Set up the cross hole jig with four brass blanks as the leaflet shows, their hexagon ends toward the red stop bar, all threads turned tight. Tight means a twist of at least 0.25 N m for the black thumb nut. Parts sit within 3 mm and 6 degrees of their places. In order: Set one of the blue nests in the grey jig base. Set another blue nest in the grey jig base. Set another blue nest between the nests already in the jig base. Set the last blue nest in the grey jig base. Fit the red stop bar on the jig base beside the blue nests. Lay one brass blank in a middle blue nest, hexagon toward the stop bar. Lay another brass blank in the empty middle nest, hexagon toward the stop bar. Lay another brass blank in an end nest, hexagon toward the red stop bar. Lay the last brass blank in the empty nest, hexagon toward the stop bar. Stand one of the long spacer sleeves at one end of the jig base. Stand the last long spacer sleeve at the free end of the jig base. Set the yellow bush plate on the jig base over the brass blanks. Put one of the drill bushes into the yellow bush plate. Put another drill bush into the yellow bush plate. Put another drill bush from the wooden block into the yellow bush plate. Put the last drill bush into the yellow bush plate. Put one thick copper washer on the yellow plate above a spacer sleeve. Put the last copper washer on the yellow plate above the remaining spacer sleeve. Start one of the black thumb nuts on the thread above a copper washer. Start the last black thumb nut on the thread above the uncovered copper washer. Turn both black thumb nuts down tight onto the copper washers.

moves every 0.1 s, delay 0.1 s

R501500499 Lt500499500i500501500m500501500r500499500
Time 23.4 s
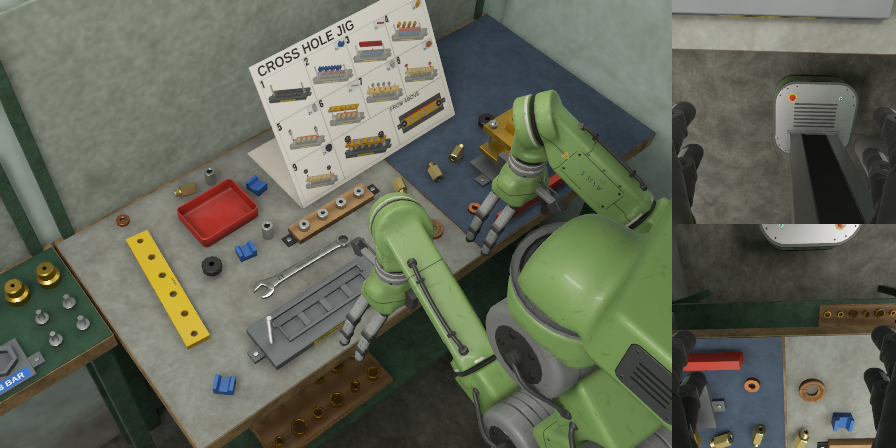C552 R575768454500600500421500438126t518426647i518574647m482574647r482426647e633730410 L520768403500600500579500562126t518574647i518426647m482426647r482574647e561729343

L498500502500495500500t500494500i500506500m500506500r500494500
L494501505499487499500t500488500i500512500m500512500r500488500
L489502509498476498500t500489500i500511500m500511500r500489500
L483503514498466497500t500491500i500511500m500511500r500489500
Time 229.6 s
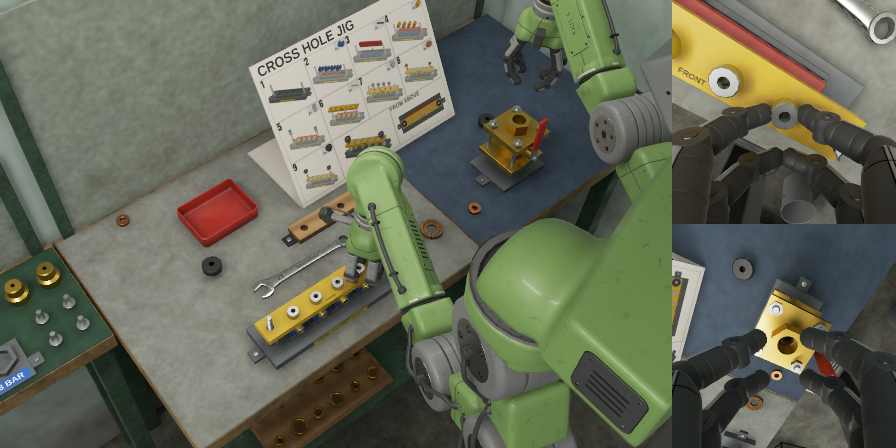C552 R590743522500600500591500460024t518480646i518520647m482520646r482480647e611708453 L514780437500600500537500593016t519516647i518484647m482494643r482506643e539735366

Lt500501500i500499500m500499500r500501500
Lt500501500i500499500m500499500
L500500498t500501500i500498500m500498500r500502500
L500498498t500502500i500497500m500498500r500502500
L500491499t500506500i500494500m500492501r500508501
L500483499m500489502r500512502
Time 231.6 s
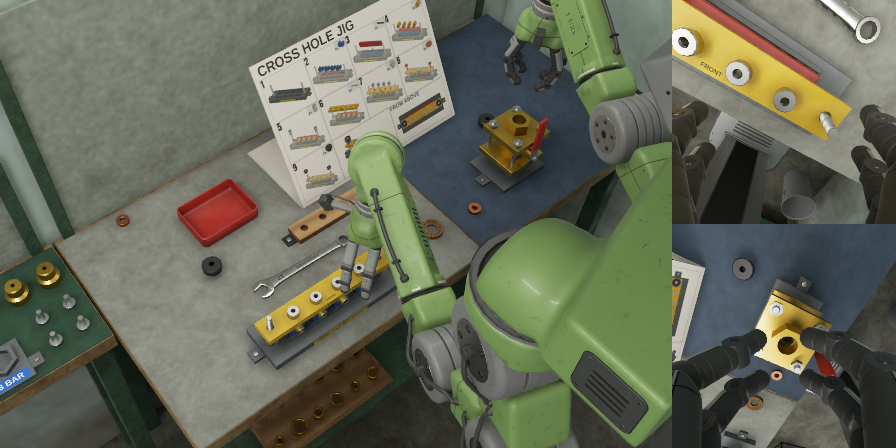C552 R590743522500600500591500460024t518480646i518520647m482520646r482480647e611708453 L513772437500600500537500593122t519569648i518431648m482431648r482569648e539730367

L500499499i500498500
Lm500499500
R503499499500501500500 L501500500500499500500t500492500i500505500m500504500r500496500
R511499501500503500500 L505502504500496500500t500487500i500511500m500510500r500491500
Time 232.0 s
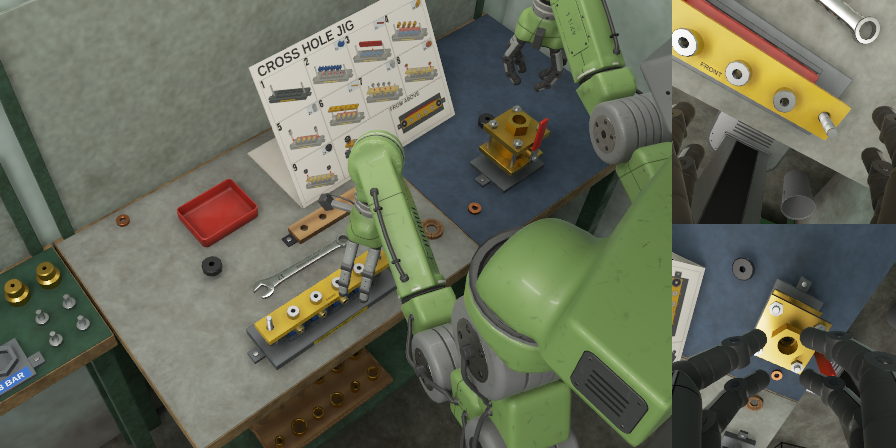C552 R590743522500600500591500459024t518480646i518520647m482520646r482480647e611708453 L513772437500600500537500593126t519574646i518426647m482426647r482573647e539730367

R522500504500506500500e509496502 L509503507500493500500t500488500i500511500m500512500r500488500
R537500507500509500500e515493502 L511502509500491500500t500492500i500511500m500511500r500489500
R547499508500511500500e518494502 L513503511500490500500t500495500i500511500m500511500r500489500
R548498507500511500500 L517505515501487500500t500496500i500511500m500511500r500489500
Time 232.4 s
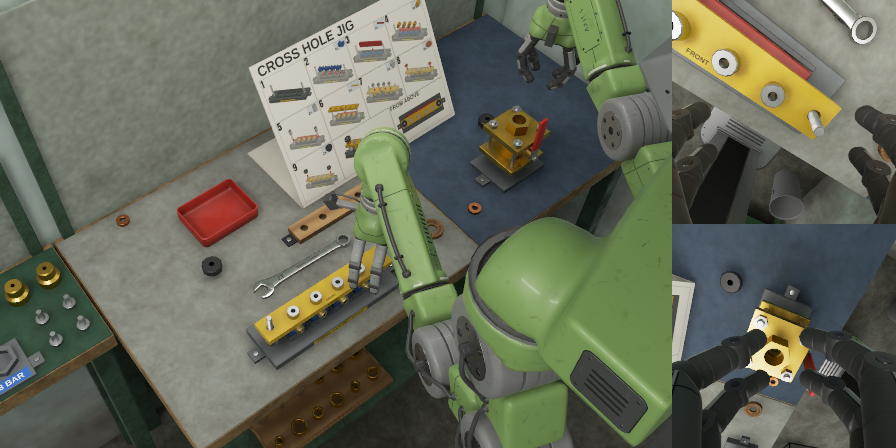C552 R599744524500600500588500452024t518480646i518520647m482520646r482480647e615706453 L516773440500600500528500596105t519560647i518438647m482439647r482561647e539731369

R542498505500510499500 L521506518501484500500t500495500i500511500m500511500r500489500
R530499504500507499500 L522506520500482500500t500494500i500511499m500511498r500489499
R519499502500505499500 L522507521500482500500t500493500i500511494m500511494r500489494
R508499500 L522508521501482500500t500492500i500512489m500512488r500488489
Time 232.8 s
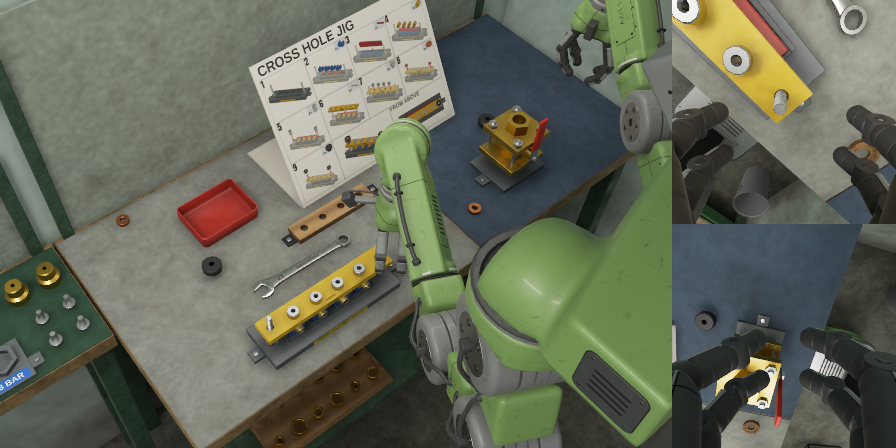C552 R617743527500600500580500440024t518480646i518520647m482520646r482480647e622705454 L525776448499600499506501600085t519553647i518452647m482453646r482547647e540734375

L522508520501481500500t500491498i500513486m500512486r500488486
L523508520501481500500t500491494i500511489m500511490r500489489
R500498498 L524508521501481499500t500491491i500509494m500505495r500491494
L524508521501481499500t500491488i500502498m500503499r500498498
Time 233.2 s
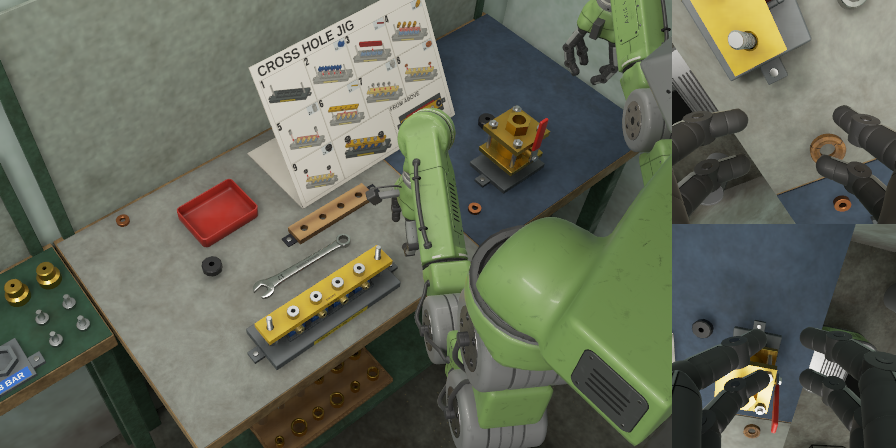C552 R619743528500600500579500438024t518480646i518520647m482520646r482480647e622705454 L535779457499600499478500598057t519542644i518469632m482469632r482531633e543736383

L523508521501481500500t500489490i500503500m500503500r500497500
L523508521500481500500t500491493m500503500
L523508520501482500500t500497500i500502499m500502499r500497499
L523508521501482500500t500502502i500506498m500506498r500494498
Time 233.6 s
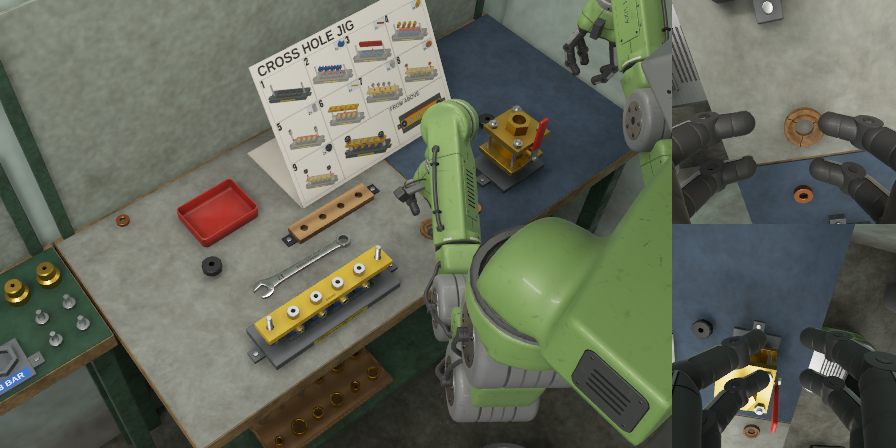C552 R620743528500600500579500438024t518480646i518520647m482520646r482480647e622705454 L545783467499600499452501588039t518529632i518473631m482473631r482527631e546736392

L522508520501481499500t500498499i500501500m500501500r500501500
L522507520501481499500i500499501r500502501
L523508520501482500500m500498501
L521507519501483500500
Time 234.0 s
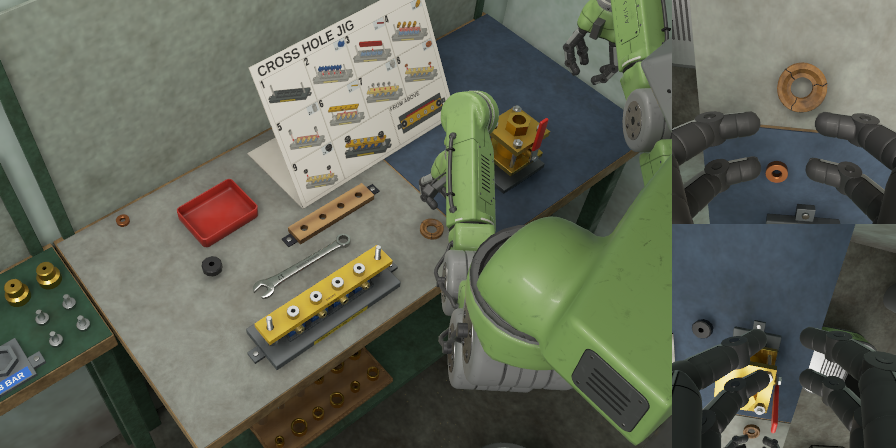C552 R620743528500600500579500438024t518480646i518520647m482520646r482480647e622705454 L555787476500600499430501571035t518527631i518476630m482475630r482525630e550734400

L520507517501484500500
L518507517501484500500
L517506516501486499500
L512504512501489499500
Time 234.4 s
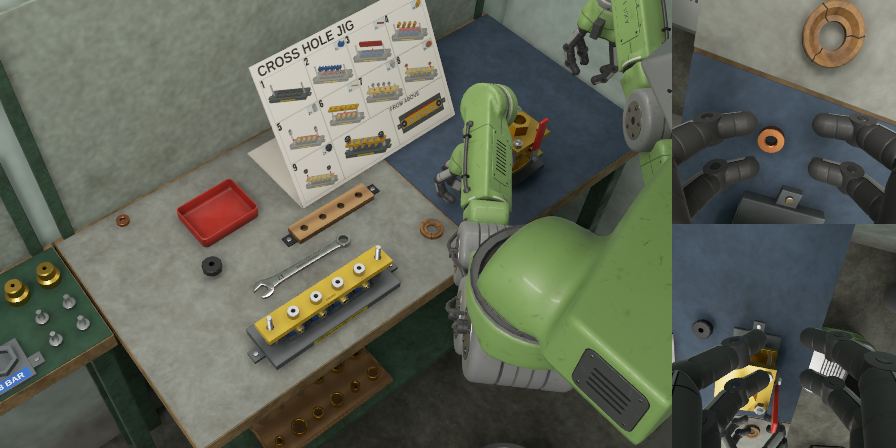C552 R620743528500600500579500438024t518480646i518520647m482520646r482480647e622705454 L565791486499600499413500550035t518526631i518474631m482475631r482526631e556726411

L509503507501492500500
L508503505501494500500
L507502504501495500500
L503500502501497500500
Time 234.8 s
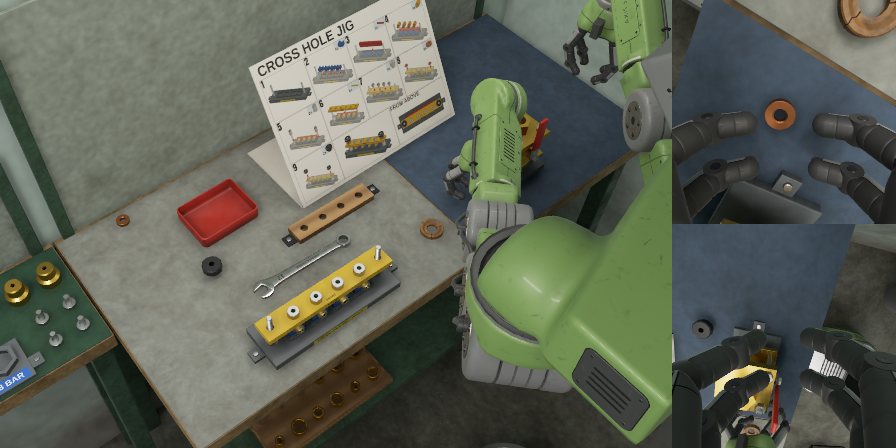C552 R620743528500600500579500438024t518480646i518520647m482520646r482480647e622705454 L569793490500600499408500540036t518526631i518474631m482474631r482526631e557723414

hold
hold
hold
hold
hold
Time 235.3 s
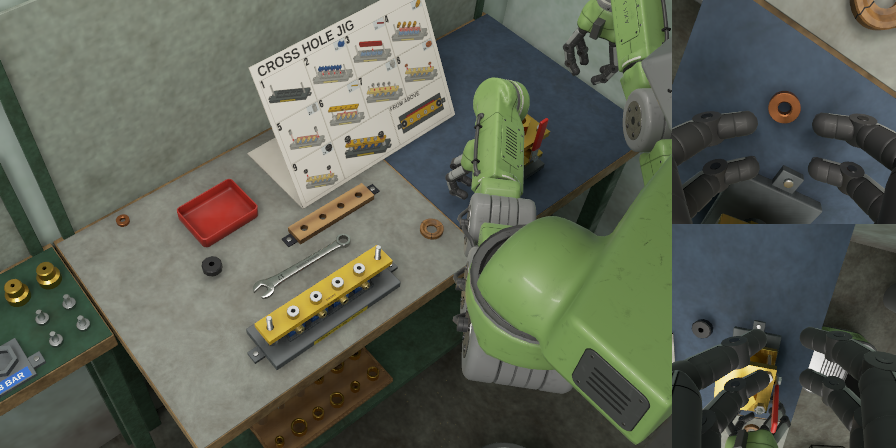C552 R620743528500600500579500438024t518480646i518520647m482520646r482480647e622705454 L570794491500600500407500538036t518526631i518474631m482474631r482526631e558722414

R500498498
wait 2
L499504498
L499509498
L499512497
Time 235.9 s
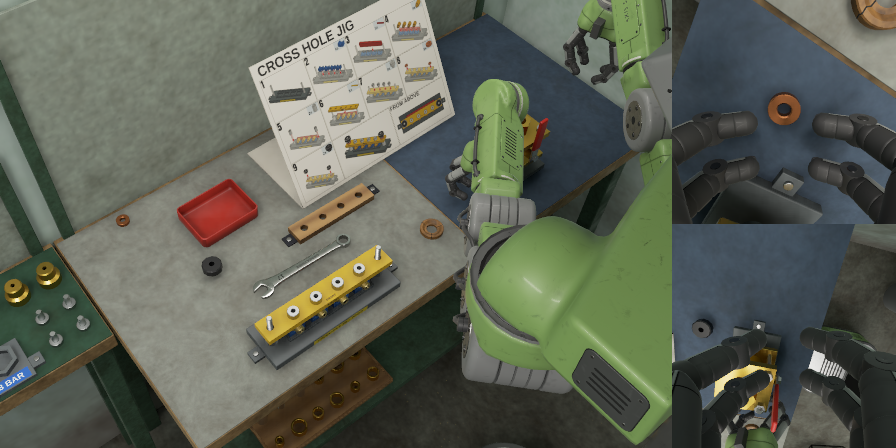C552 R620743528500600500579500438024t518480646i518520647m482520646r482480647e622705454 L570795491500600500407500538036t518526631i518474631m482474631r482526631e558721415

L499511498
L499508498
L500505498
hold
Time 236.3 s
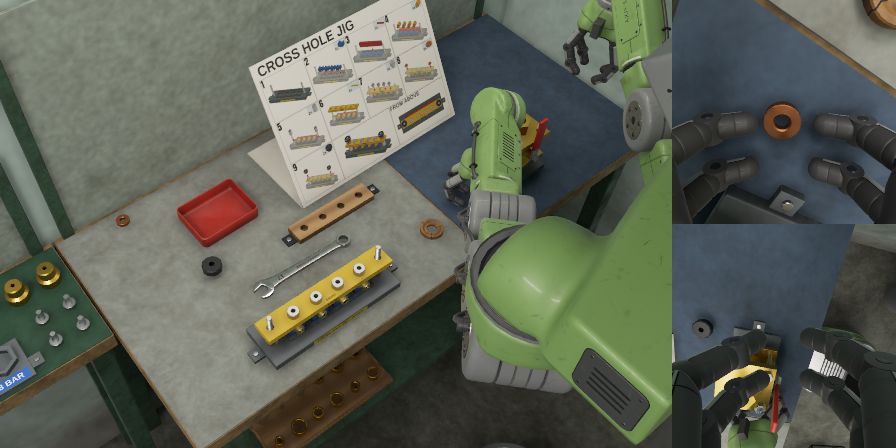C552 R620743528500600500579500438024t518480646i518520647m482520646r482480647e622705454 L570800491500600500407500538036t518526631i518474631m482474631r482526631e558721415

hold
hold
Lt500494500i500506500m500506500r500494500
Lt500488500i500511500m500511500r500489500
Lt500488500i500512500m500512500r500488500
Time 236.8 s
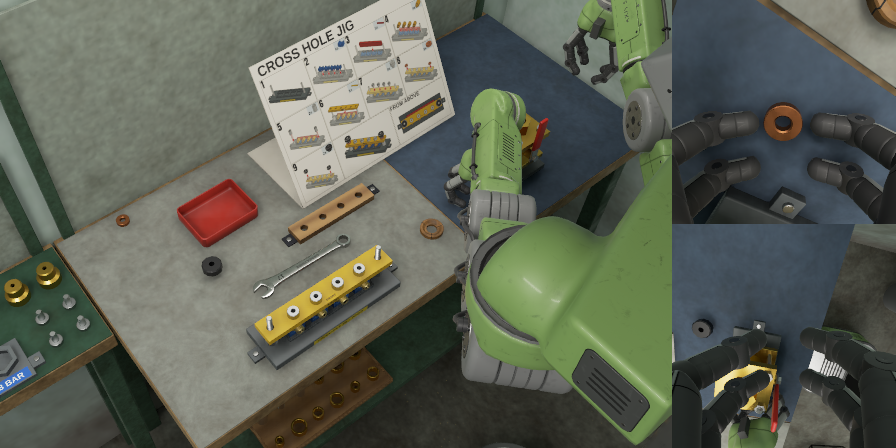C552 R620743528500600500579500438024t518480646i518520647m482520646r482480647e622705454 L570800490500600500407500538030t518523631i518477631m482477631r482524631e558721416

Lt500492500i500510500m500510500r500489500
L499500498t500504499i500503498m500500499r500500499
Lt500502497i500505496m500500498r500500498
L499496498m500499498
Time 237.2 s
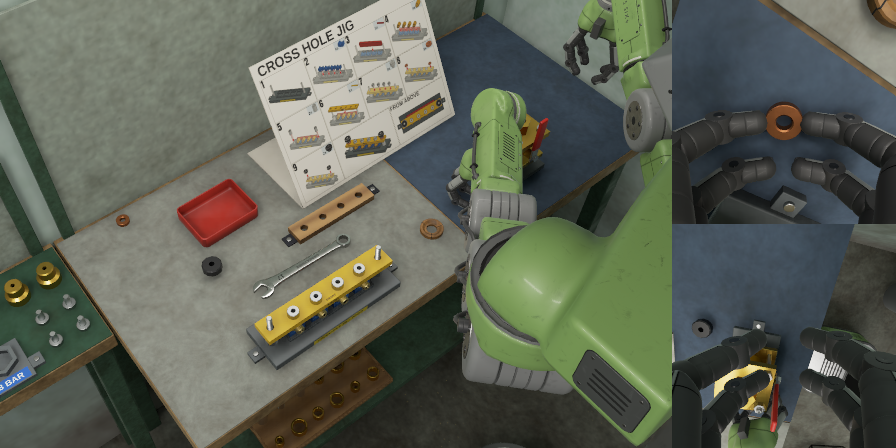C552 R620743527500600500579500438024t518480646i518520647m482520646r482480647e622705454 L570800490500600500407500538022t518519631i518482631m482486630r482515630e558720416

L499486498t500495498i500507498m500504498r500496498
L492481493500496500500
L480481483500490500500
L468481472500484500500i500506498m500502500
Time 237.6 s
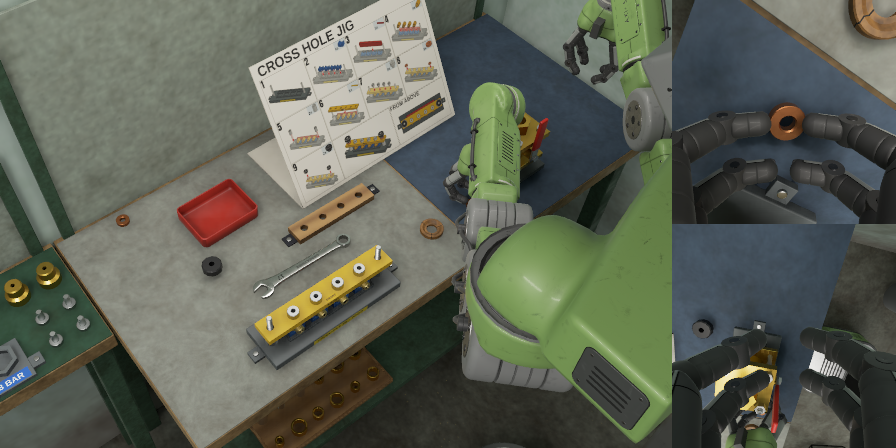C552 R620743528500600500579500438024t518480646i518520647m482520646r482480647e622705454 L566794488500600500405500531020t519519630i518483631m482489628r482512628e556726411

L459478464500480500500r500499500
L454476462500478500500
L452476461499477500500
L453476462499476500500
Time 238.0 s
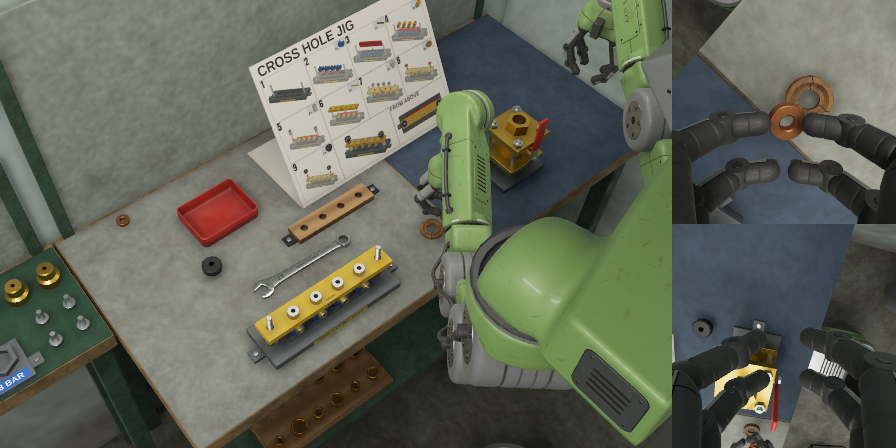C552 R619743527500600500579500438024t518480646i518520647m482520646r482480647e622705454 L550785475500600501400500505019t519519631i518484631m482490628r482511628e549736399

L454477462499476500500
L453477462498477500500
L452479461498477500500
L451483461499476501500
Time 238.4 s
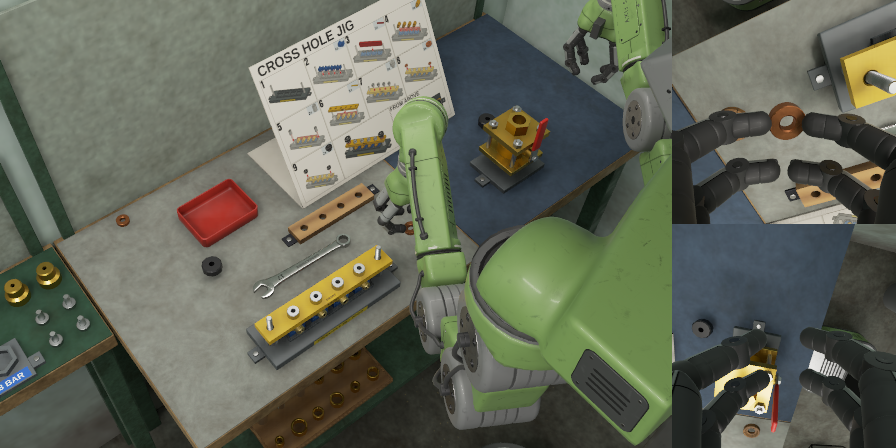C552 R620743528500600500579500438024t518480646i518520647m482520646r482480647e622705454 L530776459501600501404501471019t519519631i518484631m482490628r482511628e541739387

L450490460499475501500
L449496459499475500500
L449498459499475500500
L449499459499475500500
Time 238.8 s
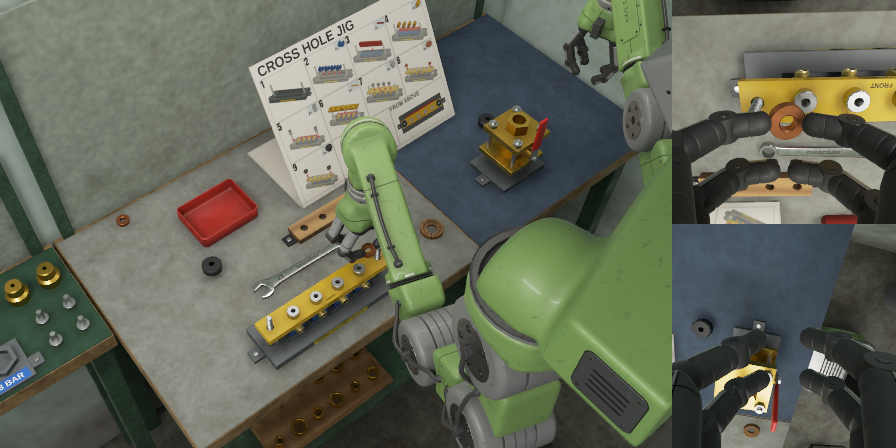C552 R620743527500600500579500438024t518480646i518520647m482520646r482480647e622705454 L505772440501600501424501435019t519519631i518484631m482490628r482511628e534738374

L450499458498475501500
L449499458499475501500
L449499459499475500500
L452500460499476500500
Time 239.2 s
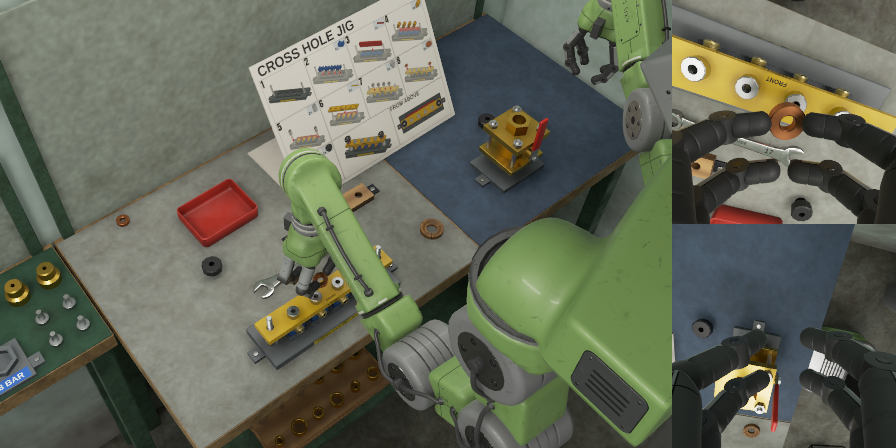C552 R620743527500600500579500438024t518480646i518520647m482520646r482480647e622705454 L484771424501600501453501412019t519519631i518484631m482490628r482511628e529737367

L456501464499478501500
L464503471499483501500
L475505479499488501500
L486505487500493501500
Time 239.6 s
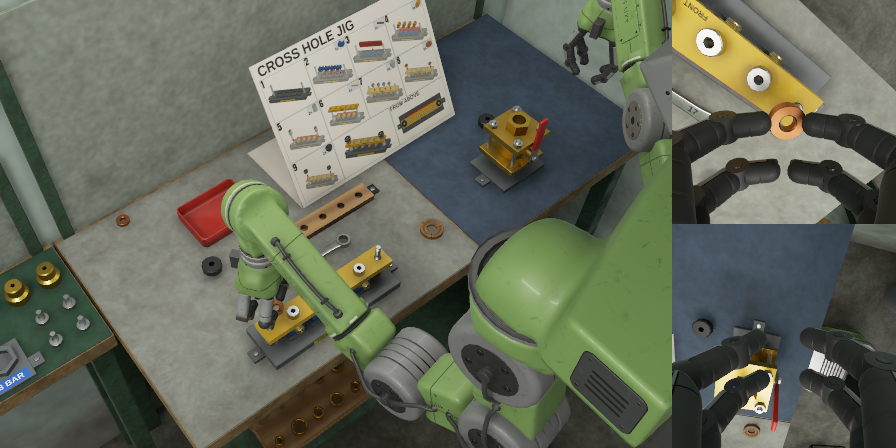C552 R619743527500600500579500438024t518480646i518520647m482520646r482480647e622705454 L469772412500600500475500403019t519519631i518484631m482490628r482511628e524737365

L494502494500497501500
hold
hold
hold
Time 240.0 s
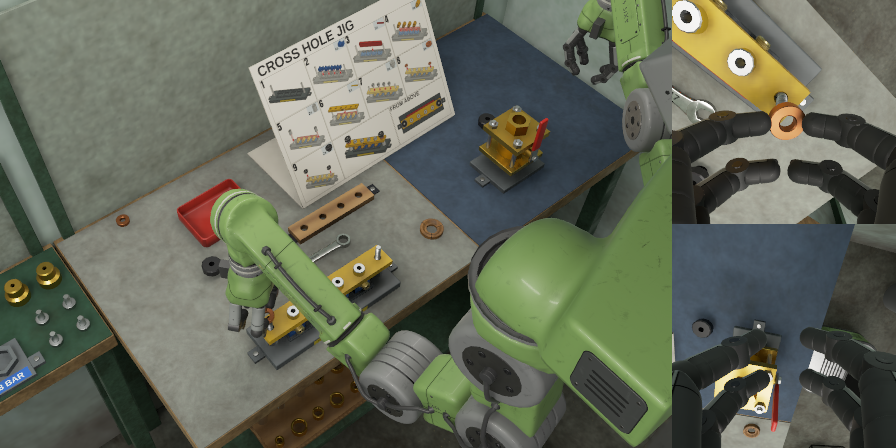C552 R619743527500600500579500438024t518480646i518520647m482520646r482480647e622705454 L467774410500600500480500402019t519519631i518484631m482490628r482511628e523739364

hold
L501500500
hold
L501500500
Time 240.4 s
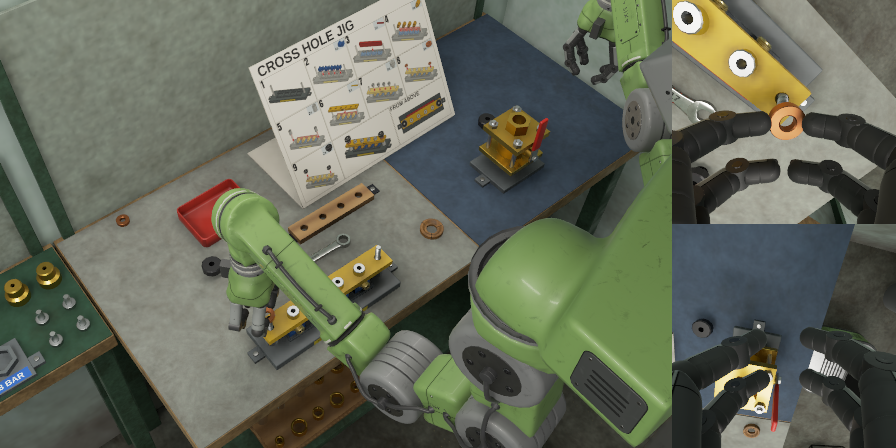C552 R619743527500600500579500438024t518480646i518520647m482520646r482480647e622705454 L467774411500600500480500402019t519519631i518484631m482490628r482511628e523739365

hold
hold
hold
L500501500490500502500
L501503501481500505500
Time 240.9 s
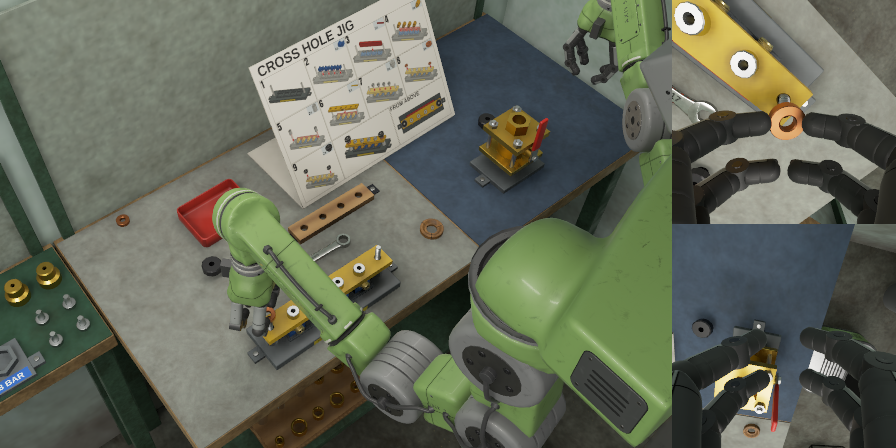C552 R620743527500600500579500438024t518480646i518520647m482520646r482480647e622705454 L467774411500600500480500402019t519519631i518484631m482490628r482511628e523739365

L502505502485500504500
L501508500
L500513498
L500517498
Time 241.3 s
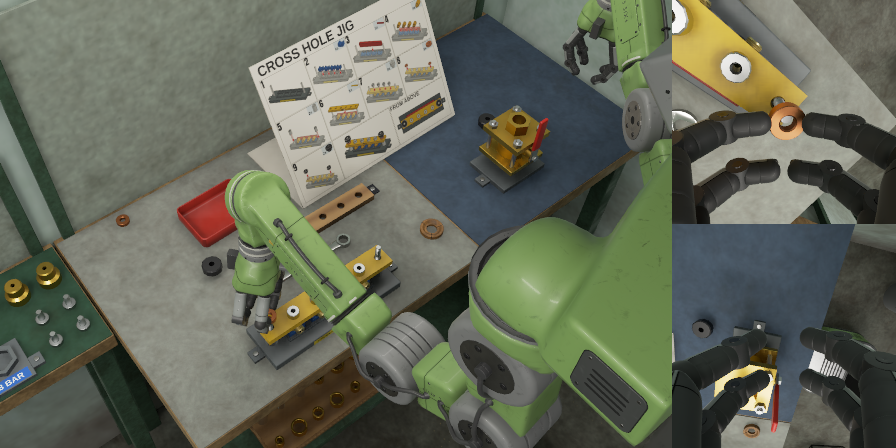C552 R619743528500600500579499438024t518480646i518520647m482520646r482480647e622705454 L467776411495598481480480404019t519519631i518484631m482490628r482511628e523736370

L500516498
L500512499
L500507499
hold
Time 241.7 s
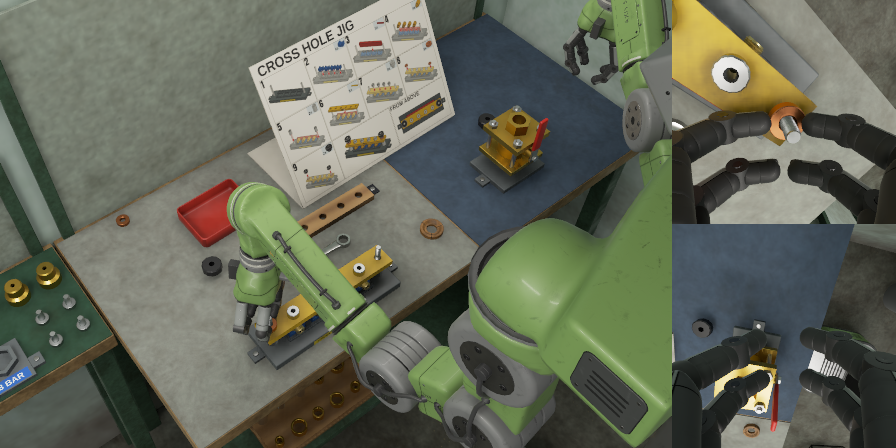C552 R619743527500600500579500438024t518480646i518520647m482520646r482480647e622705454 L467783411495598481480481404019t519519631i518484631m482490628r482511628e523741369

hold
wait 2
L500499499t500498499i500503499
L500498499t500499500i500501500
Lt500501500i500499500m500499500r500501500
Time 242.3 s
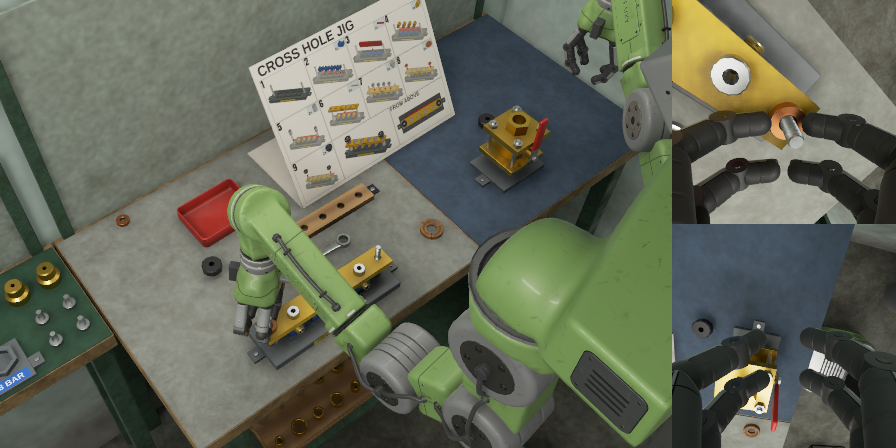C552 R620743527500600500579500438024t518480646i518520647m482520646r482480647e622705454 L467784411495598481480481404019t519519631i518484631m482490628r482511628e523741369

Lt500502500i500498500m500498500r500502500
Lt500503500i500497500m500497500r500503500
L500498499t500504500i500495500m500492501r500507501
L500491499t500509501i500491500m500486502r500513502
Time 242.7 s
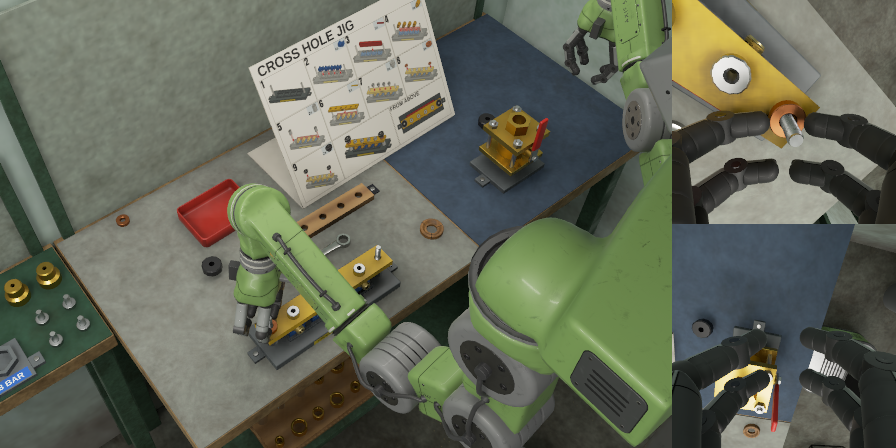C552 R620743528500600500579500438024t518480646i518520647m482520646r482480647e622705454 L467783411495598481480481404023t519521631i518482631m482489628r482512628e523741369

L500484499t500512501i500487500m500482502r500517502
L501482499t500511505i500486505m500482507r500518507
L501483498t500507504
L500489498
